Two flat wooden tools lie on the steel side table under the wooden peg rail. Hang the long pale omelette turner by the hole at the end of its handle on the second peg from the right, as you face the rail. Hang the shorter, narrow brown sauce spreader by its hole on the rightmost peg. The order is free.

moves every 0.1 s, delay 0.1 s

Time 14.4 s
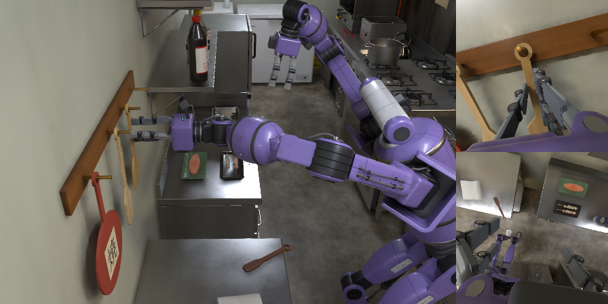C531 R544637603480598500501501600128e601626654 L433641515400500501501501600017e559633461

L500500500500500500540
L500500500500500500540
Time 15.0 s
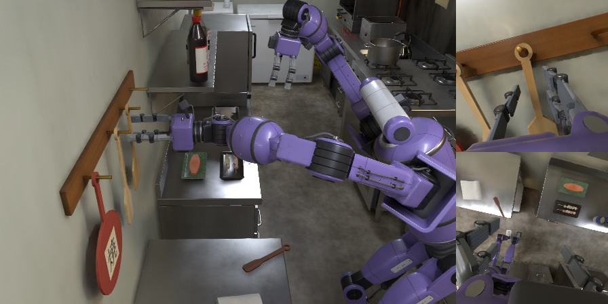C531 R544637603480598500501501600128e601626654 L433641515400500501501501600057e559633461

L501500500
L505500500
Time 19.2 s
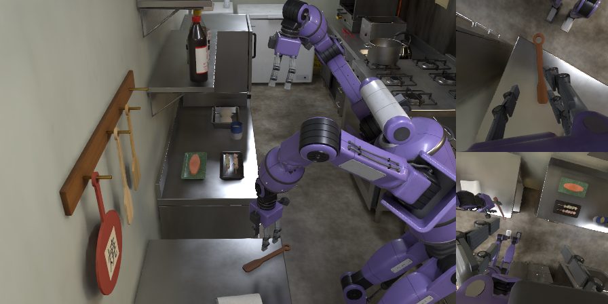C531 R544637603480598500501501600128e601626654 L533761532499600507560506420057e553633483

L516522502495505499500e490517510
L511515502e493514503
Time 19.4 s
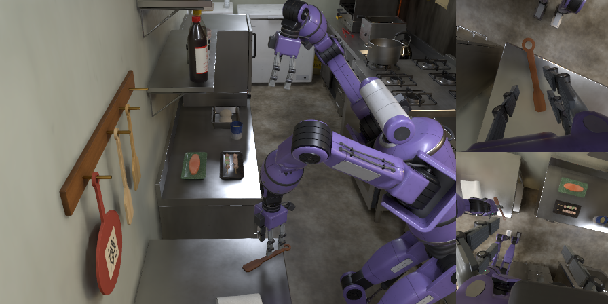C531 R544637603480598500501501600128e601626654 L537767532500600501556501417057e551637486

L505509501e496509498
L502504501e498505497
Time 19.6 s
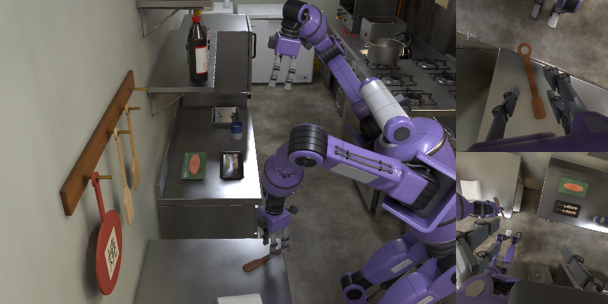C531 R544637603480598500501501600128e601626654 L539769532500600499555499416057e550639486

L501501500e499502498
Le500499499
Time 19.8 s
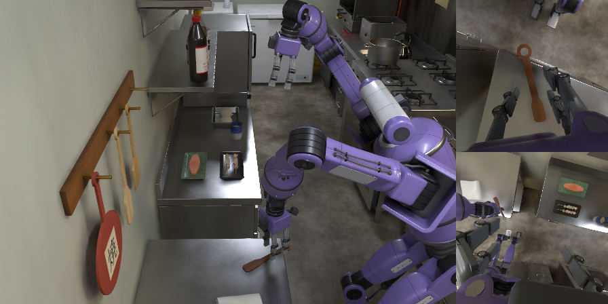C531 R544637603480598500501501600128e601626654 L539770532500600500555500416057e550639486

hold
hold
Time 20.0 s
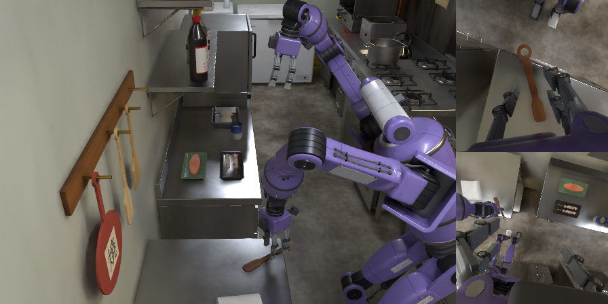C531 R544637603480598500501501600128e601626654 L539770532500600500555500416057e550639486

hold
L500503500e499503498
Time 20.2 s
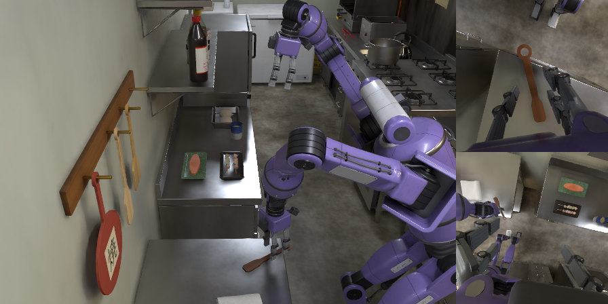C531 R544637603480598500501501600128e601626654 L539770532500600500555500416057e550639486

L500506501e497508495
L500510501e494516492
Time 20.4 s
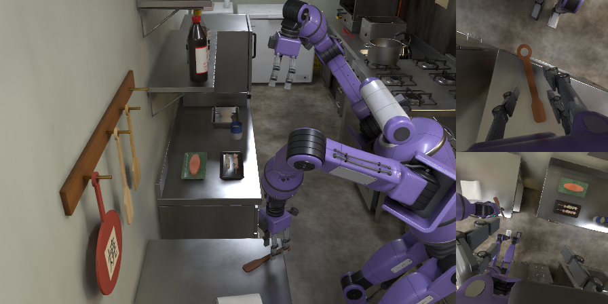C531 R544637603480598500501501600128e601627654 L540772532500600500555500416057e549641485

L500513501e493519490
L501513500e494518492
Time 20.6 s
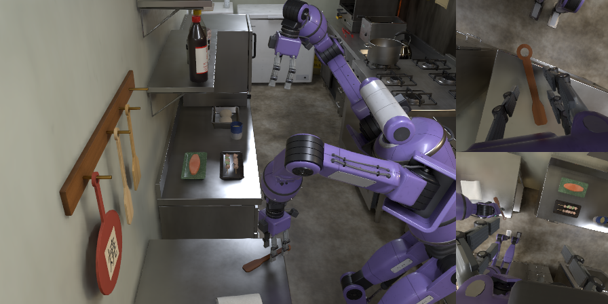C531 R544637603480598500501501600128e601626654 L539774533500600500555500416057e548645483

L501511500e496513494
L500507500501500501500e498509495
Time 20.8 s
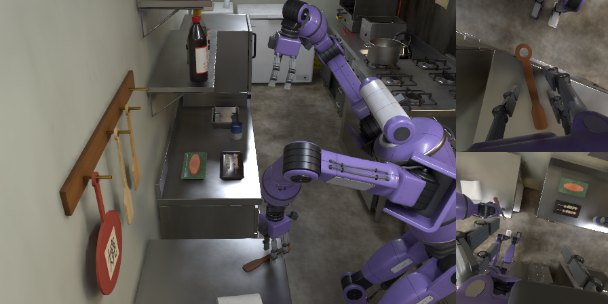C531 R544637603480598500501501600128e601626654 L540777533500600500555500416057e547648481

L500504500e498509494
L500503500500500500490
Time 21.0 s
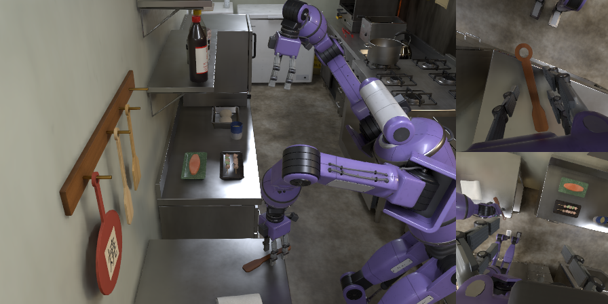C531 R544637603480598500501501600128e601626654 L540777533500600500555500416058e546650480

L500503500500500500460
L500503500500500500460
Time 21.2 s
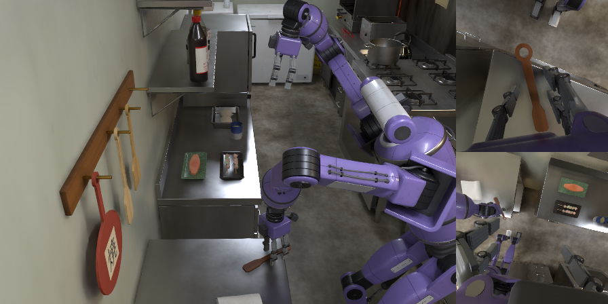C531 R544637603480598500501501600128e602626654 L540777533500600500555500416058e546650480

L500503500500500500490
L500503500500500500490
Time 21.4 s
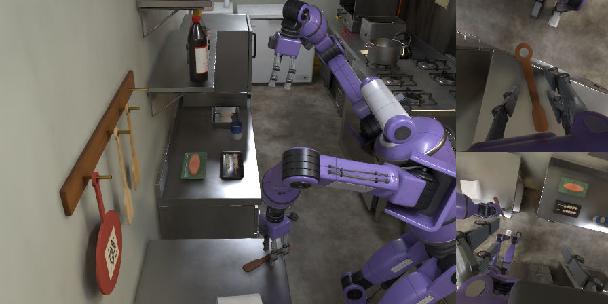C531 R544637603480598500501501600128e602626654 L539777533500600500555500416049e546650480

L500503499500500500490
L500503499500500500490
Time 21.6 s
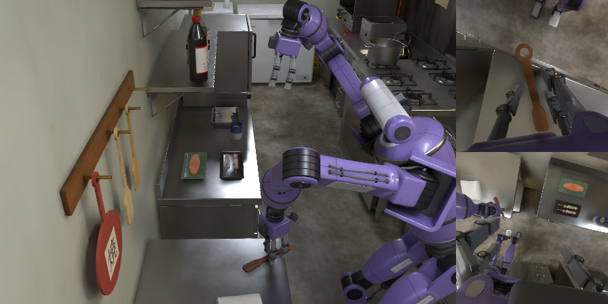C531 R544637603480598500501501600128e602626654 L540777533500600500555500416048e546650480

L500503499500500500490
L500503499500500500460
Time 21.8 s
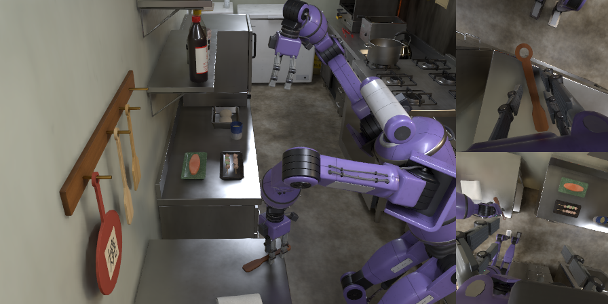C531 R544637603480598500501501600128e602626654 L540777533500600500555500416038e546650480

L500503499500500500490
L500503500500500500490
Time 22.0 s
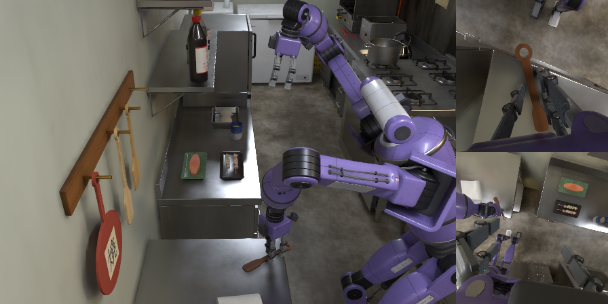C531 R544637603480598500501501600128e602626654 L540777533500600500555500416018e546650479

L500503500500500500482
hold
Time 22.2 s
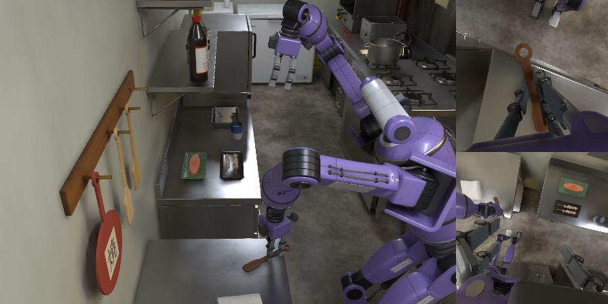C531 R544637603480598500501501600128e602626654 L539777533500600500555500416023e546650480

hold
hold
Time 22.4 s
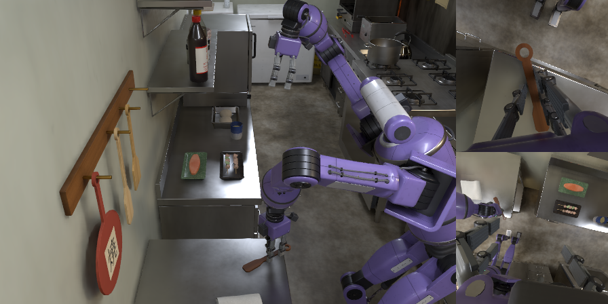C531 R544637603480598500501501600128e602626654 L540777533500600500555500416018e546650480

hold
hold
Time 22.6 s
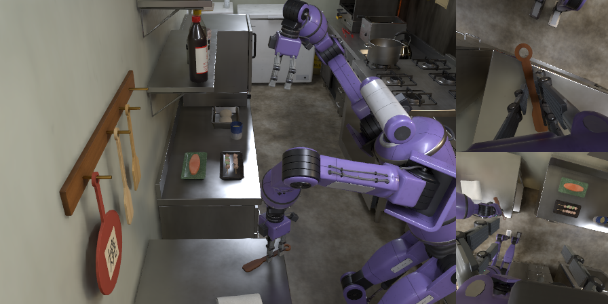C531 R544637603480598500501501600128e602626654 L540777533500600500555500416017e546650480

hold
L500498500
L500492500e502499488
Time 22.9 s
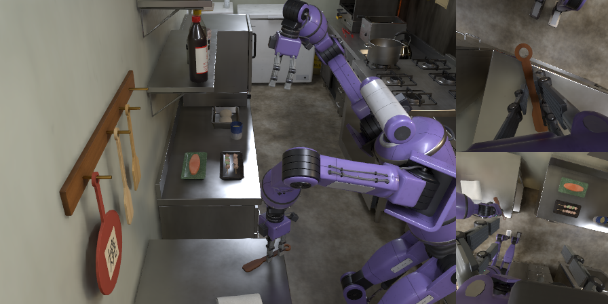C531 R544637603480598500501501600128e602626654 L540777532500600500555500416017e546650479

L497480501502498500500e505497479
L495471501504496500500e509488475
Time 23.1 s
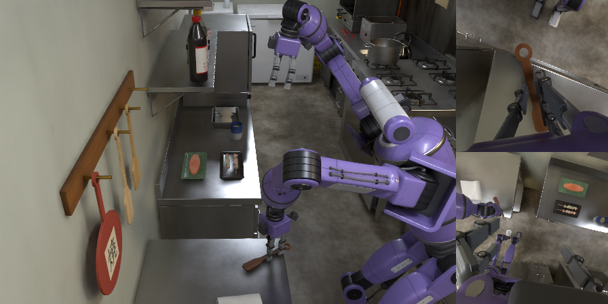C531 R544637603480598500501501600128e601626654 L539773533500600501556501417017e547650475

L488464504508493501500
L483463507512489500500
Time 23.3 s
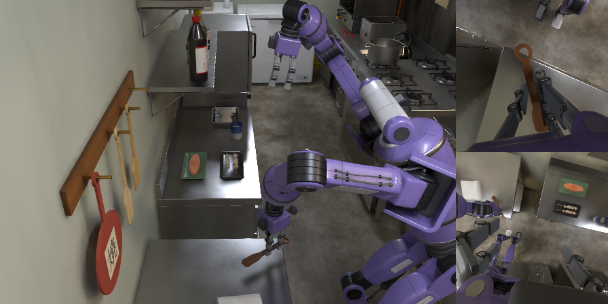C531 R544637603480598500501501600128e601626654 L537765533499600507560506420017e550646469

L476462509517485500500
L472463510521483501500
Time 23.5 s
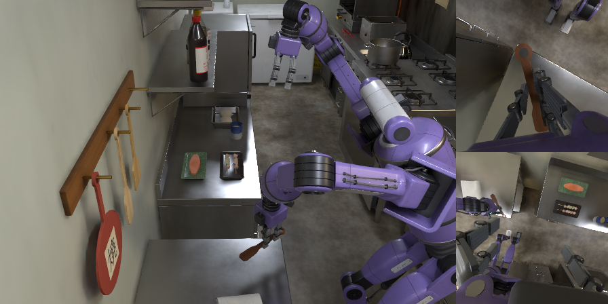C531 R544637603480598499501501600128e601626654 L532757536498598519568515429017e553645460

L470463510522482502500e518500462
L470462510522482502500e517500469
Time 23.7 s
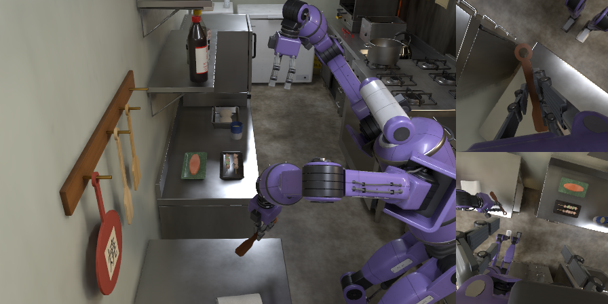C531 R544637603480598500501501600128e601626654 L525749538493594534577527442017e557645452

L470461510522482502500
L470462509522482502500
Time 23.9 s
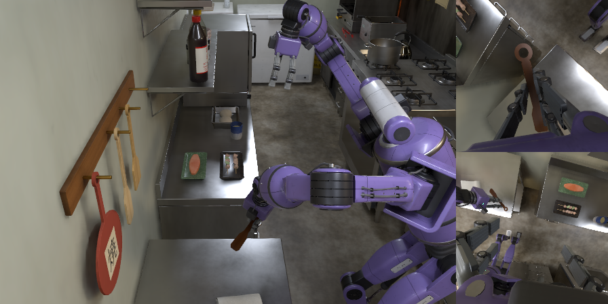C531 R544637603480598499501501600128e601626654 L519740540487587548584536459017e561645445

L469462509522482503500
L470462508521482503500
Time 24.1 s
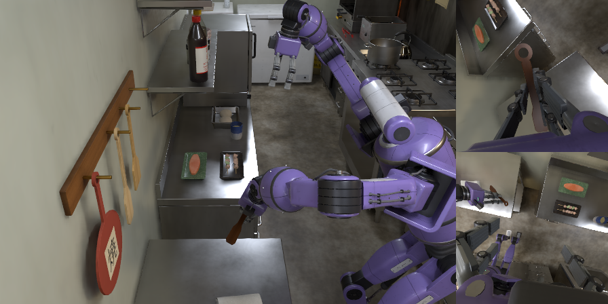C531 R544637603480598500501501600128e601626654 L512732542478578559588542477017e563646441

L473465507519483503500e509489495
L476468507517485503500e507473509
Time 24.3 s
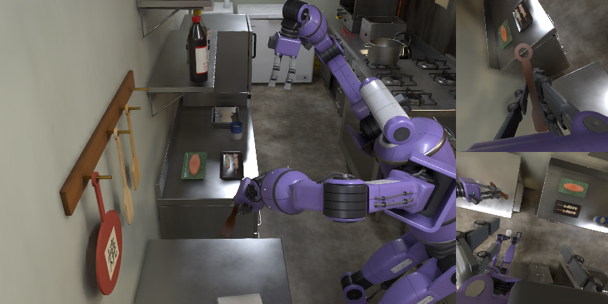C531 R544637603480598500501501600128e601626654 L506724544468568566589546495017e565644439

L479472507515487502500e505450533
L481473505513488502500e506442546
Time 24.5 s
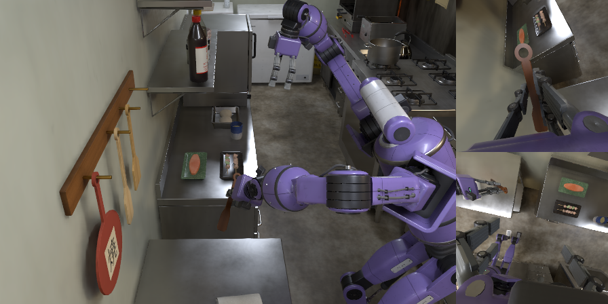C531 R544637602480598500501501600128e601626654 L501718546460559570588547510017e566635445

L481472502511488502500e507456537
L478472501511486503500e505475524
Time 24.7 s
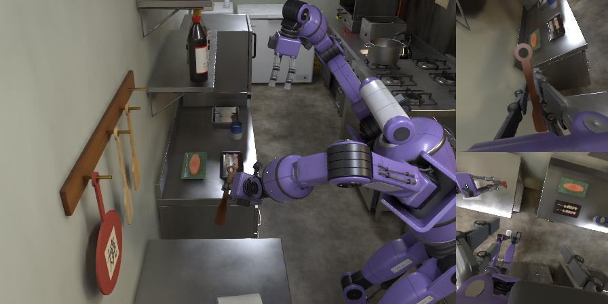C531 R544637603480598500501501600128e601626654 L498712546454552572586546522017e568625453

L475468503514484503500e503483518
L471462504516481504500e501488515
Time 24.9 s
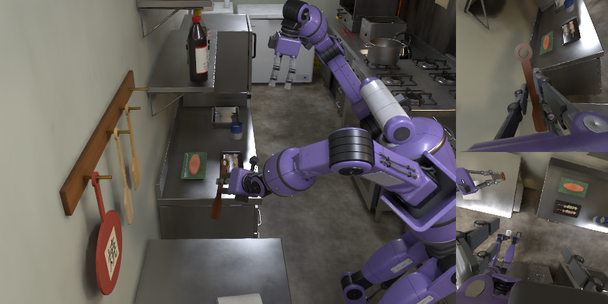C531 R544637603480598500501501600128e601626654 L492705547444543571582545537017e569622456

L469457505517479504500e501490514
L470456504517478504500e499493513
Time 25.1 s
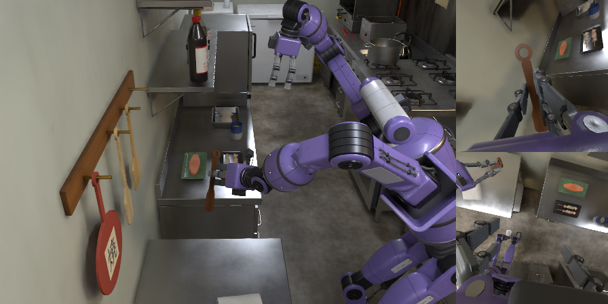C531 R544637603480598500501501600128e601626654 L485695548432533566573541555017e569620459

L471457503516478504500e497496513
L471456503516478504500e495499513
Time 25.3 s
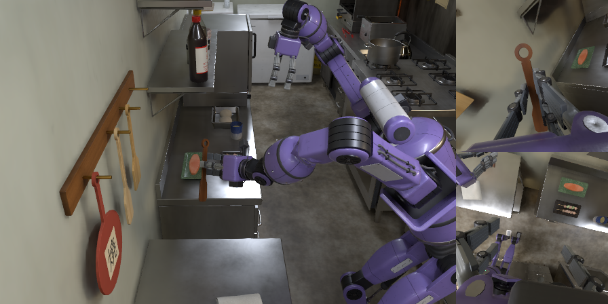C531 R544637603480598500501501600128e601626654 L479685548421523557561535571017e569619462

L472457504516478504500e491504514
L473456503516477505500e488507514
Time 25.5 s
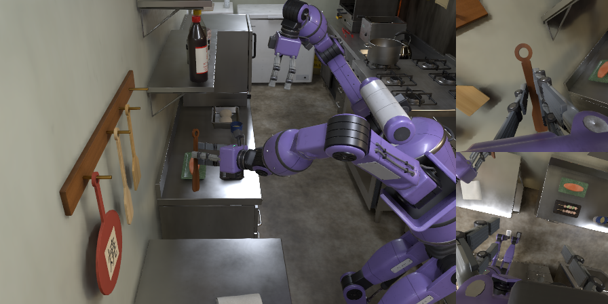C531 R544637603480598500501501600128e601626654 L472676549412515545548527584017e567619465

L475457503515477505500e486510515
L477459502515478504500e483515517
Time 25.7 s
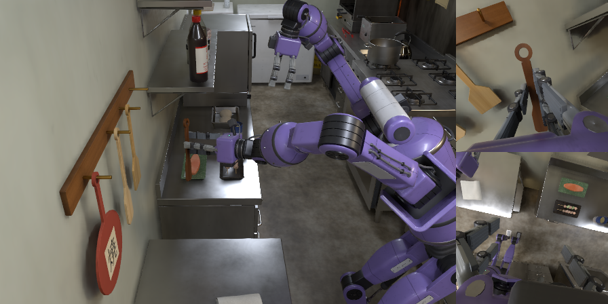C531 R544637603480598500501501600128e601626654 L466666549405507530531518593017e564621468

L480463502514480503500e482517518
L483468501512482503500e483517518
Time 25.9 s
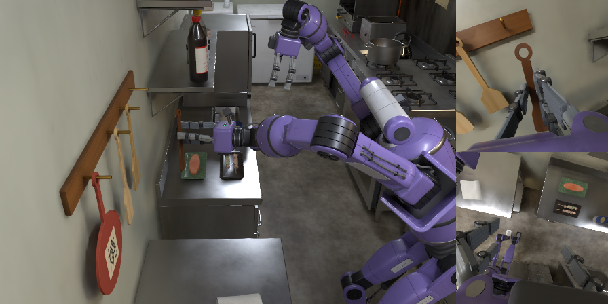C531 R544637603480598500501501600128e601626654 L462658550401503515515509598017e561624472

L488477501508487503500e488511517
L493486501505492502500
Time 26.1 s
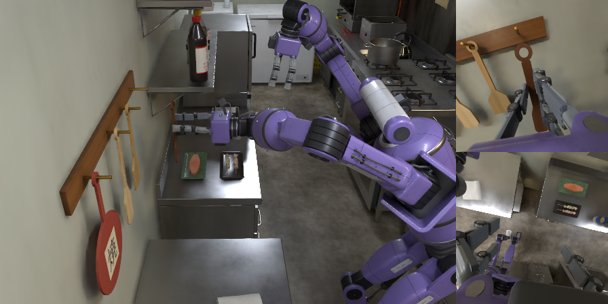C531 R544637603480598500501501600128e601626654 L459653550400501504504502600017e558627476

L497492500503496502500
L499498500
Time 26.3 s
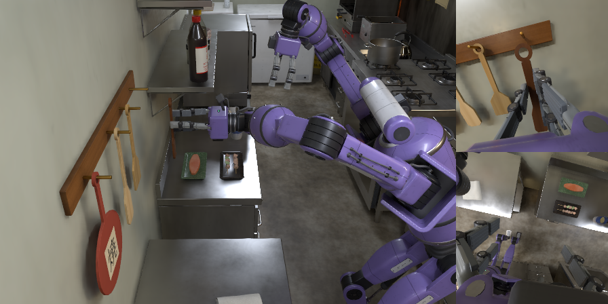C531 R544637603480598500501501600128e601626654 L458651550400500501501500600017e558627478

hold
hold
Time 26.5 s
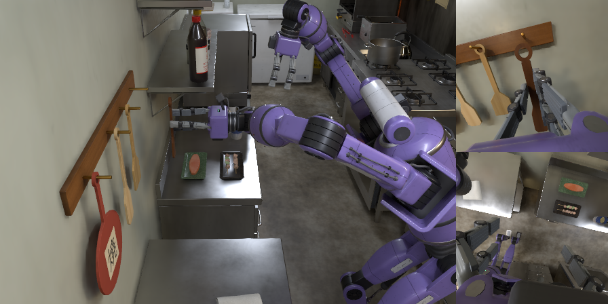C531 R544637603480598500501501600128e601626654 L458651550400499501501500600017e557627478

hold
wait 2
L498497500
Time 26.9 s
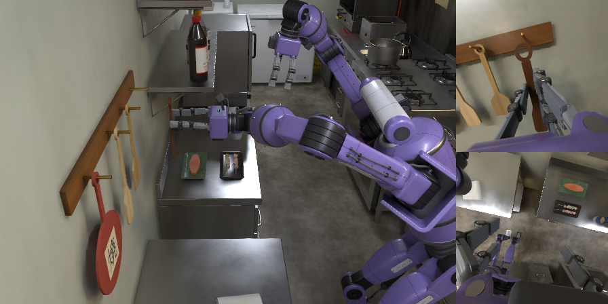C531 R544637603480598500501501600128e601626654 L458651550400499501501500600017e557627478

L495494500
L492488500
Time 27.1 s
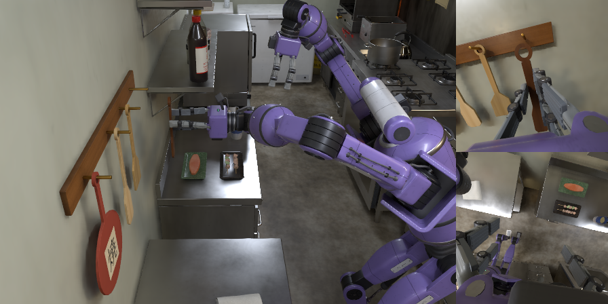C531 R544637603480598500501501600128e601626654 L457649550400499501501500600017e557627478

L489484501
L485481501499500499500
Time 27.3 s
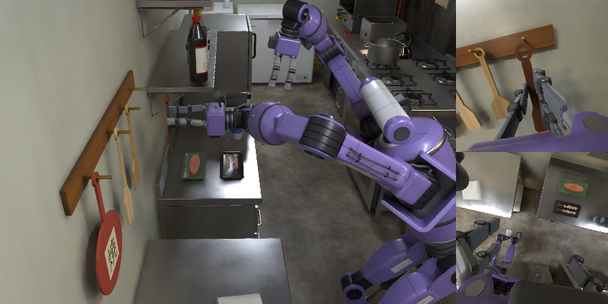C531 R544637603480598500501501600128e601626654 L454646550400499501501500600017e558626479

L482482501
L482486501
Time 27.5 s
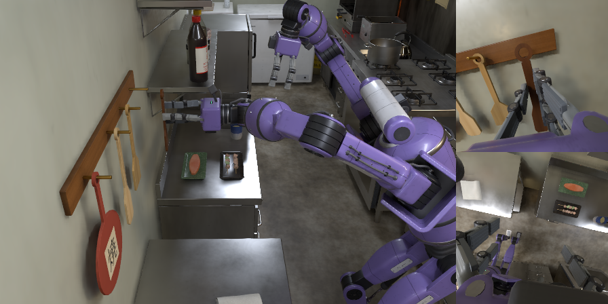C531 R544637603480598500501501600128e601626654 L450642550400501500500501600017e558626480

L483492500
L483497499
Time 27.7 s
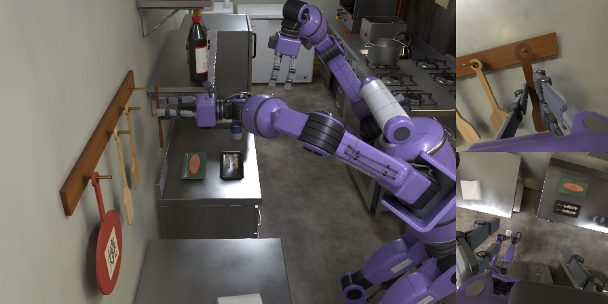C531 R544637603480598500501501600128e601626654 L447640550400501500500501600017e557627482

L483500500
L483500500
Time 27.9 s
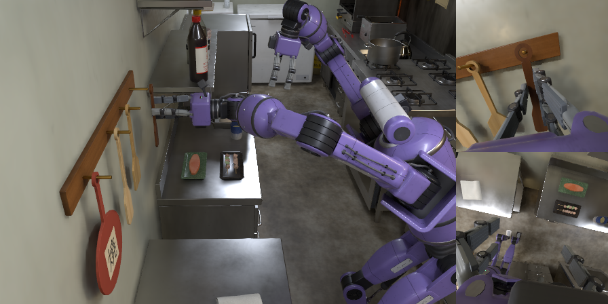C531 R544637603480598500501501600128e601626654 L443640550400501501501501600017e556628484

L484500500
L485501500
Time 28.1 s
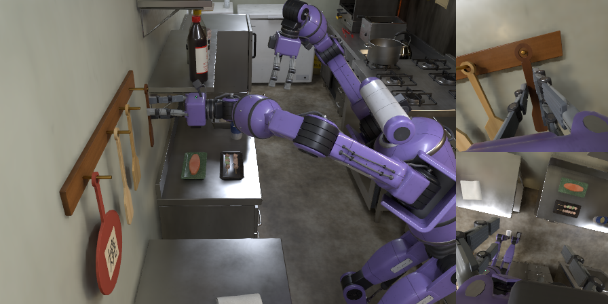C531 R544637603480598500501501600128e601626654 L439640550400501501501501600017e555630486

L486501500e498504508
L490501500
